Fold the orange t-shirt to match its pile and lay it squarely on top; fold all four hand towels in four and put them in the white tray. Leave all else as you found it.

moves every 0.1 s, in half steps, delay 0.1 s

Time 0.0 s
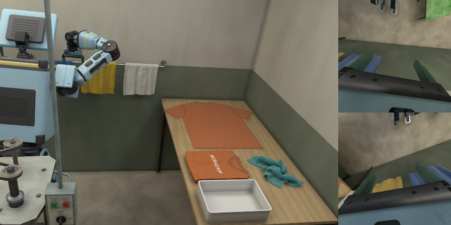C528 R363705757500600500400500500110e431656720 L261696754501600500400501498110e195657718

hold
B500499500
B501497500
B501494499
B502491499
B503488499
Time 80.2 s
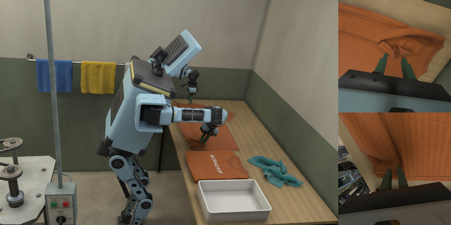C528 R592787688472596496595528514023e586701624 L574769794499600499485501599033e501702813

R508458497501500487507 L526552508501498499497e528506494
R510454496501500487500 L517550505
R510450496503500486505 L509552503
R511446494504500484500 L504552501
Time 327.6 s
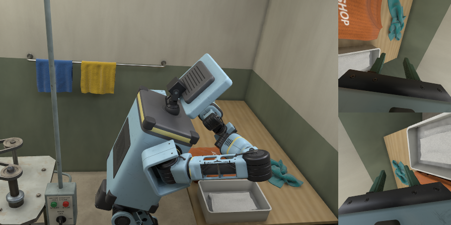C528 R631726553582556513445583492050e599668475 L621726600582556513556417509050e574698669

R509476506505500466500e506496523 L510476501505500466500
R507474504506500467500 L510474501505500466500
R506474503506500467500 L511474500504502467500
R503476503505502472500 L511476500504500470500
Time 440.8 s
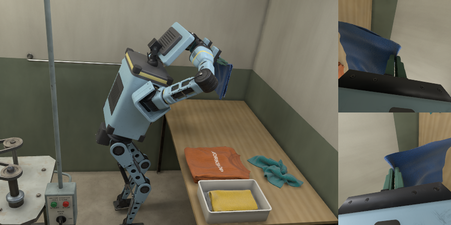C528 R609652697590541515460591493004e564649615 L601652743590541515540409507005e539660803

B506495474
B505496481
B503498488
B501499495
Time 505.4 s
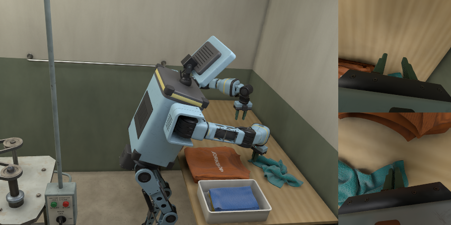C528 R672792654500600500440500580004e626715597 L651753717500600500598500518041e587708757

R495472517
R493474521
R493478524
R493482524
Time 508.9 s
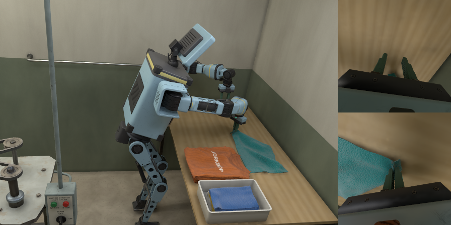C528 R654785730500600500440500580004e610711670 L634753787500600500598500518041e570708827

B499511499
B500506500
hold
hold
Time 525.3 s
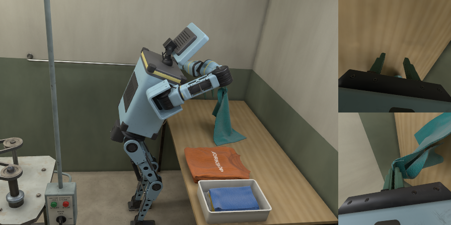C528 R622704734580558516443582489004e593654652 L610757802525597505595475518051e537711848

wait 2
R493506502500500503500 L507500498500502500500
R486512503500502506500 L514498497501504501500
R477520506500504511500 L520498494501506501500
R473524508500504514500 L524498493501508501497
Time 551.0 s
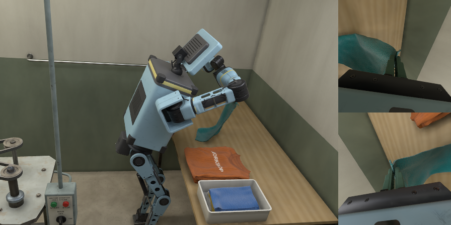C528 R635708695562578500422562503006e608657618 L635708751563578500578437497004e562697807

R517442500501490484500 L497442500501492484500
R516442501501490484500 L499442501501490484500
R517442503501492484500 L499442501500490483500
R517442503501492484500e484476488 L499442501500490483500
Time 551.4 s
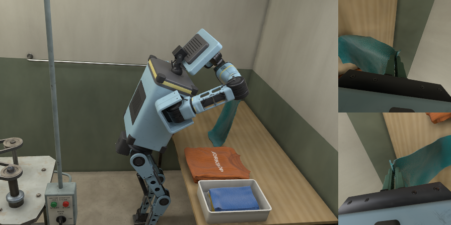C528 R638695695571571505429571498006e606653615 L635695751571571505571429502004e563692807

R517442503501490484500e483476486 L499440501501490484500
R517442503501490484500 L499440501500490486500e506468491
R517442503501490484500 L499442501501490484500
R517444503500492486500 L500444503501492484500
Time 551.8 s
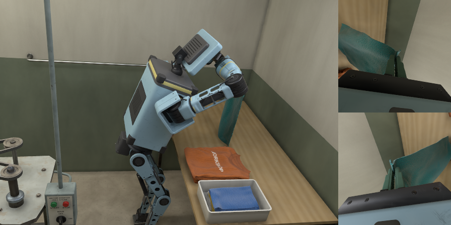C528 R642682695578562511438578494006e603648612 L634682751578562510562422507004e564686805

R517454503500492489500 L501454501501494487500
R513460504500494489500 L501460501500494489500
R510468504501494490500 L501468501500494492500
R506478503 L501478501500496494500
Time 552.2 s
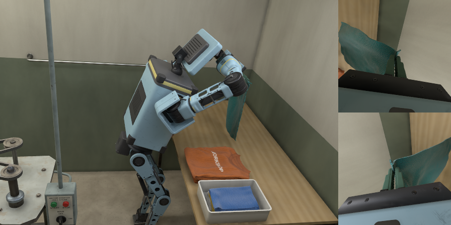C528 R645672696582555515446583490006e601647610 L634672751582555514554416509004e565683803

R504490499 L500488500
hold
R500500500
hold
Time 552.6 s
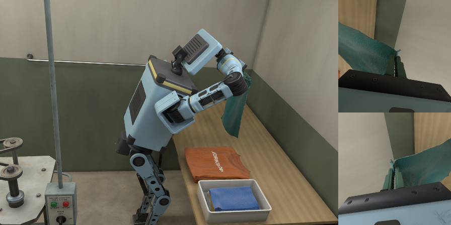C528 R646670696583554516447584490006e601647610 L634670752583554515553416510004e565682803

hold
hold
hold
hold
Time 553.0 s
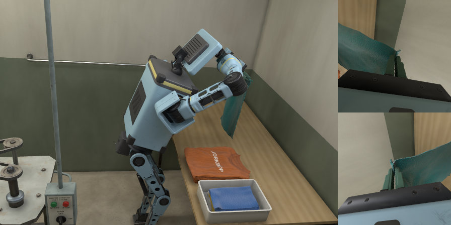C528 R646670696583554516447584490006e601647610 L634670752583554515553416510004e565682803

hold
hold
hold
hold
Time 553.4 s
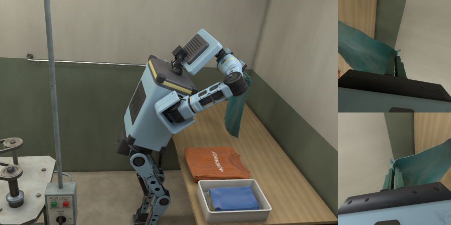C528 R646670696583554516447584490006e601647610 L634670752583554515553416510004e565682803

hold
hold
hold
hold
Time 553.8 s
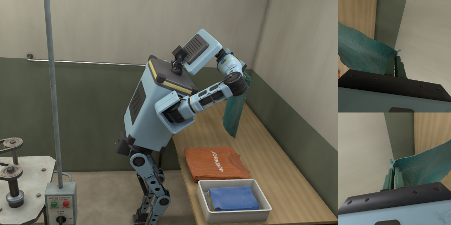C528 R646670696583554516447584490006e601647610 L634670752583554515553416510004e565682803

hold
hold
hold
hold
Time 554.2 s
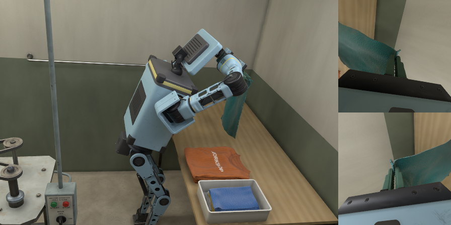C528 R646670696583554516447584490006e601647610 L634670752583554515553416510004e565682803

hold
hold
hold
hold
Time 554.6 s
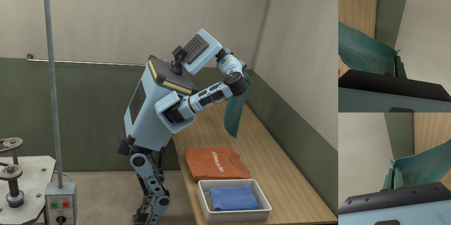C528 R646670696583554516447584490006e601647610 L634670752583554515553416510004e565682803

hold
hold
hold
hold
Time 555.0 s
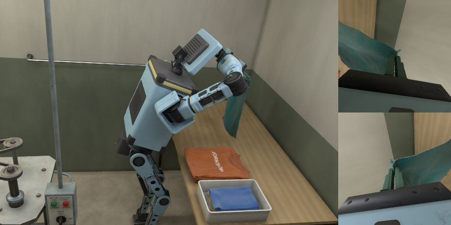C528 R646670696583554516447584490006e601647610 L634670752583554515553416510004e565682803

hold
hold
hold
hold
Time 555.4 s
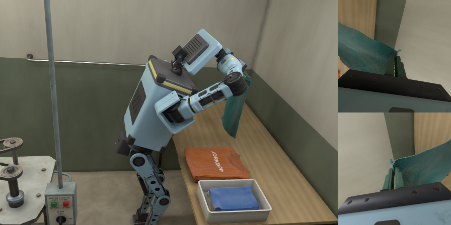C528 R646670696583554516447584490006e601647610 L634670752583554515553416510004e565682803

hold
hold
hold
hold
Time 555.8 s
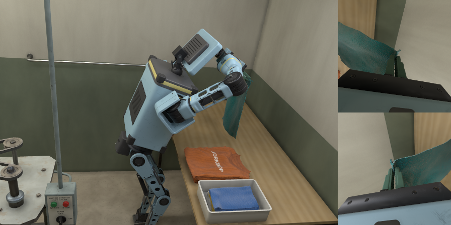C528 R646670696583554516447584490006e601647610 L634670752583554515553416510004e565682803

hold
hold
hold
hold
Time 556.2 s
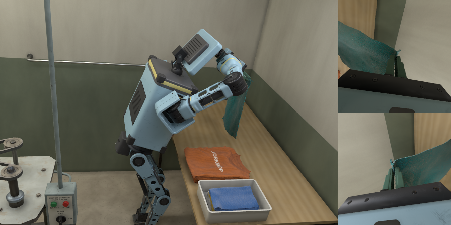C528 R646670696583554516447584490006e601647610 L634670752583554515553416510004e565682803

hold
hold
hold
hold
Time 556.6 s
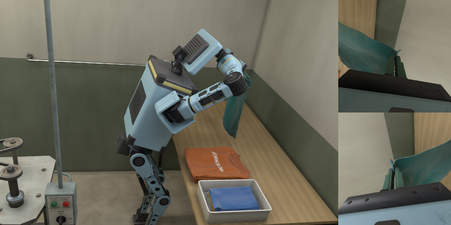C528 R646670696583554516447584490006e601647610 L634670752583554515553416510004e565682803

hold
hold
hold
R509510503 L510510501
R520520505 L521520504
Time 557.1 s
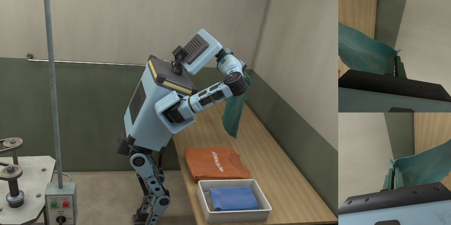C528 R646670696583554516447584490006e602647610 L634670752583554515553416510004e565682803

R526530508499500501500 L528530505499500501500
R526534508500500503500 L528536505
R521542507500500503500 L523542502499500501500
R514546503499500504500e510514504 L516546501499500504500
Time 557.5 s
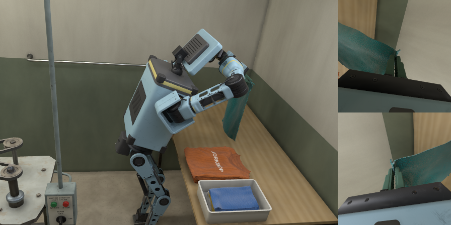C528 R651677697582555516446583490006e605651612 L640677753582555515554416510004e566687803

R500546500497498509500 L503546500497500509500
R486544497497500511500 L487546499499500513500
R472544495496500516500 L472546495499500516500
R460542492496500518500 L460544492496498518500
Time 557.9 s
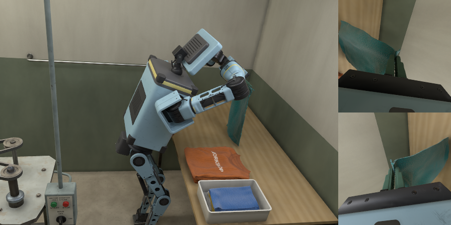C528 R650687697578561515440579489006e606654612 L640687752578561514560420511004e565691804

R456542491498500520500 L456542494495498520500
R457544489496500518500 L457542492496500521500
R460544489495500520500 L460544492496500521500
R460542492496500521500 L460544492496500521500e493504507
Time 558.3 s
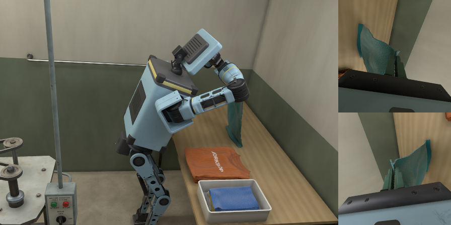C528 R641697695569572514430570486006e608657611 L631697751569571513570430513004e564693805

R460540492498500520500e503506500 L459544494498500520500e487494510
R459542491496500518500 L459542494498500520500e485490513
R459540491495500520500 L457540492496500521500e489494509
R459544491495500520500 L457542492496500521500e489494509
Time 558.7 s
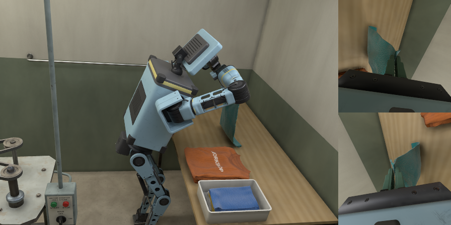C528 R632706694557581512420558485006e609659611 L622706749558581511579441515004e562692807

R459542491495500520495 L457542492496500521500e487494510
R456542491496500521500 L456542494496500521500e487500510
R457540492498500520500 L456542494495500520500e490504504
R459542491496500518500 L457544492495500520500e493512504
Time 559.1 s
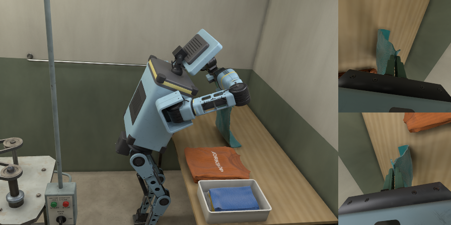C528 R623715692544589509412545483004e611662611 L612715747545589509587454516004e559692809

R459544491496500518500 L457544492496500518500
R457542492496500518500 L457542492497500517500
R456540491495500517500 L457542492497500517500
R457542489496500516500 L457542492496500518500
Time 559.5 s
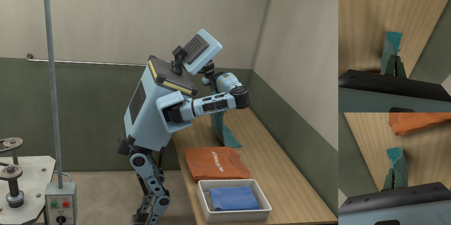C528 R614724690532594507407533482004e613667612 L603724745533594506592466517004e558695810

R459542491497500517500 L457542492496500518500
R459542491497500517500 L457542492497500517500
R457542492496500516500 L457542492497500517500
R457542492496500516500 L457542492497500517500
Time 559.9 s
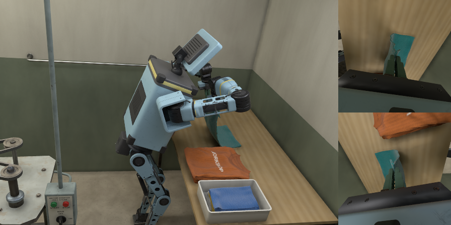C528 R605734688521598505404521481004e615672613 L594734744521598504596478518004e557700811

R457542492497500517500 L457542492496500516500
R459540491497500517500e506520503 L460540492496500516500
R463536492496500516500e506516503 L463536492497500514500
R469530492496500513500e504520507 L467532494499500513500
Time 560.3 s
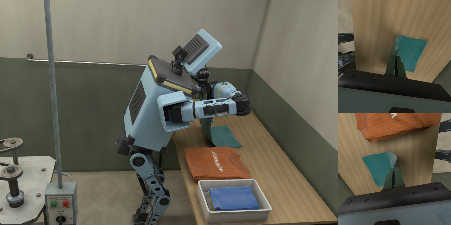C528 R596743687509600502402510481004e616677614 L586743742510599502598490518004e555704812

R474524495499500510500 L474524495499500510500
R482518496499500507500 L482518496499500507500
R489510497 L490510499499500504500
hold
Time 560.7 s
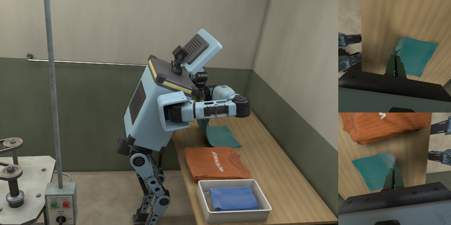C528 R591747686503600501402503481004e617680615 L580748741504600501598496519004e554706812

L500500500499500501500
hold
L500500500
hold
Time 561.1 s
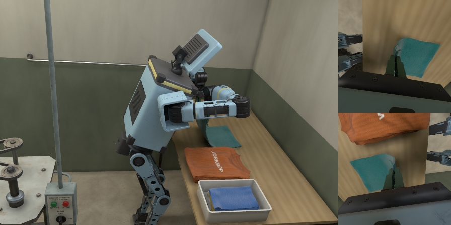C528 R591747686503600501402503481004e617680615 L580748741503600500598497519004e554706812

hold
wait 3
R509500503500500503500 L507500501500500503500
R517502503 L516500504
R524502504499500504500 L524502507500500503500
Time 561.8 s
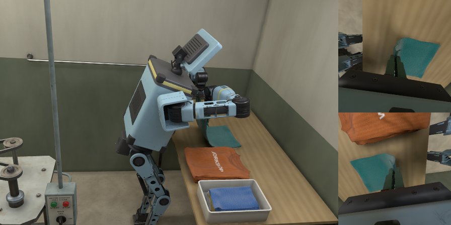C528 R592747686502600501402502481004e617681614 L582748742502600500598498518004e554706812

R530502507499500504500 L530502507499500504500
R536504509500500506500 L537502508500500506500
R540504511500500506500 L541502509500500506500
R543506511499500504500 L543504511499500504500
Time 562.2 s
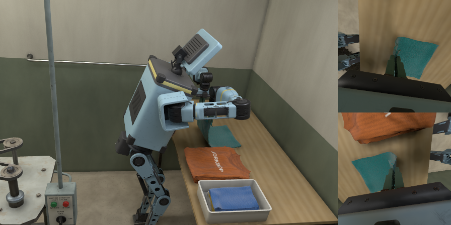C528 R600748688498600500402498481004e617683613 L589748743498600500598502518004e557707811

R543506511499500504500 L543506511499500504500
R543508511499500504500 L543508511499500504500
R543510511499500504500 L541510509500500506500
R541514509499500504500e503508508 L541514509e515498490
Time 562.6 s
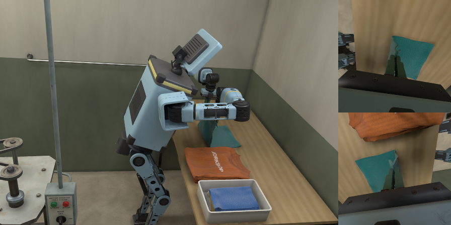C528 R609750690495600499402495481004e618686614 L599750746494600499598506518004e559708808

R541516509500500506500e502508510 L541516509500500503500
R541518512500500506500 L541518509499500504500
R541520512499500504500 L543520508499500504500
R540522511499500504500 L541522509499500504500
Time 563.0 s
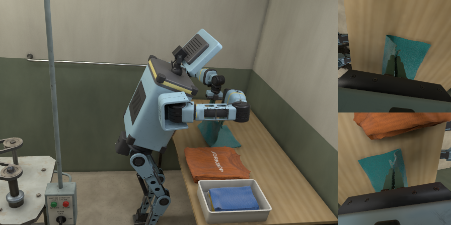C528 R618754692491600499402491481004e618689617 L607754748491600498598509518004e563709806

R537522511500500503500 L538522509
R536524509500500503500 L537524508500500503500
R536524509499500504500 L537524508499500504500
R536526509499500504500 L537526508499500504500
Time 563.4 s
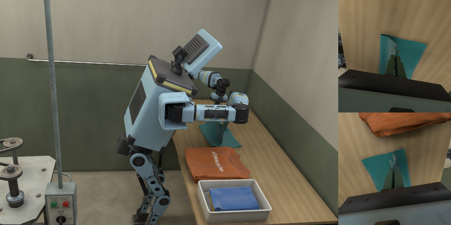C528 R626759694488599498403488481004e618693620 L616759749488599497598512518004e566711802

R534530511499500504500 L534528508500500503500
R536530509499500504500 L534530508501500504500
R533532509500500506500 L533532506500500506500
R531532508 L533532506
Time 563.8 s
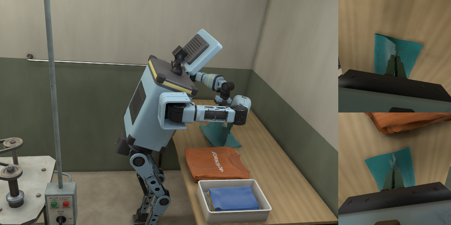C528 R634766696484599497403484481004e618699625 L623766751484599497597516518004e570713798

R528534508499500504500 L530532507500500503500
R528534508499500504500 L530534507500500503500
R528536508e493518530 L527536507499500504500
R527536507500500503500 L527536507
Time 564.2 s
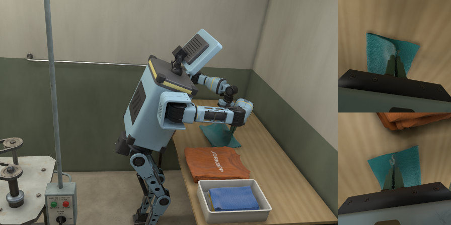C528 R640773697482598497404481481004e617704631 L629773752481598497597519518004e574716793

R524538507 L527536507
R523542505500500503500 L524540504500500503500
R523540505500500503500 L523540505
R520540505 L521540504
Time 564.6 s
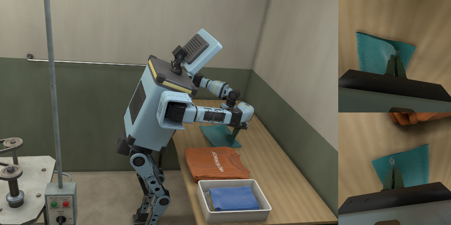C528 R646782698479598497404479481004e615710638 L635782754479598496596521518004e577719787

R517540505 L517538503
R514536505 L514534503
R511532503 L511532503
R509526503 L509526503
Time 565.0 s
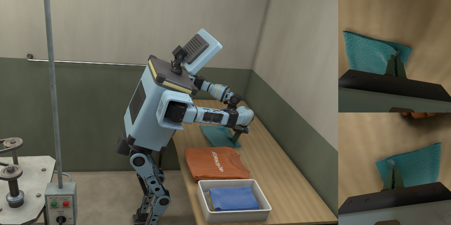C528 R649790699479598497404479481004e612715645 L638789754480598496596521518004e579723783

R506520503499500501500 L506520500
R501512501 L503510500
hold
hold
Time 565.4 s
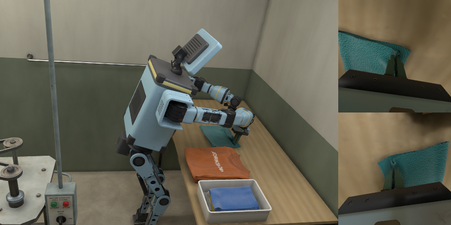C528 R649792699479598496404478481004e610717648 L638792754480598496596521518004e579724782

hold
hold
hold
R496500499 L496500499e500494506
R491502497 L491500497
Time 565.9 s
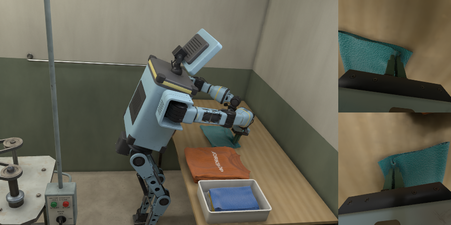C528 R649792699479598496404478481004e610717647 L638792754480598496596521518004e579723782

R489504497 L489502497
R489506497500500500512 L489506497499500501512
R493506499 L493506499
hold
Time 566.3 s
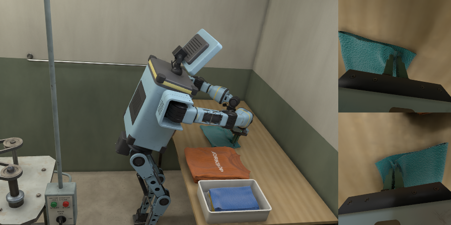C528 R647793699479598496404478481016e611717644 L636793754479598496596521518016e578724784

R500500500
R500500500500500500512 L500500500500500500512
R503498500 L501498501
R504494501500500500504 L504492501500500500504
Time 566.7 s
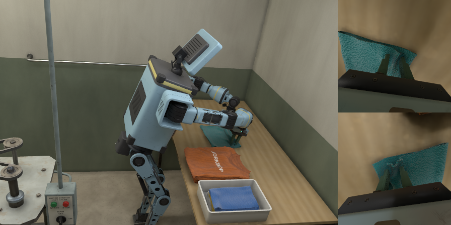C528 R647793699479598496404478481028e611717645 L636793754479598496596521518028e578724784

R507482501 L507482501
R507474501 L507476501
R506474500501500499500e507478493 L504474501501500499500
R501476501501500496500 L500476500
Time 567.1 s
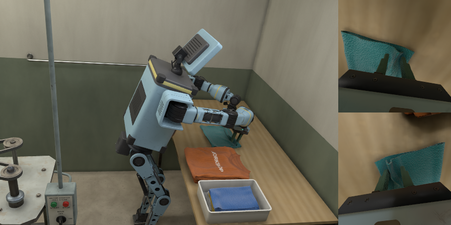C528 R648789699479598496404479481032e612714644 L637788754480598496596521518032e578721784

R500470500 L499470499501500496500
R499466499501500496504 L497466500501500493504
R499464499501500493500 L499464501501498493500
R499468499501504490506 L500468500501496493504
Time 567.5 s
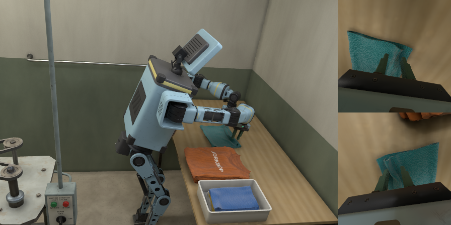C528 R648782699483599497403483481036e615709639 L637781754484599497597516518036e577719788

R490476499500516492500 L504476499501484493500
R482482499500528494500 L507482496503472494500
R473486499499534496500e508478472 L508486494504468496500
R465486499499534496504 L511486491503466494504
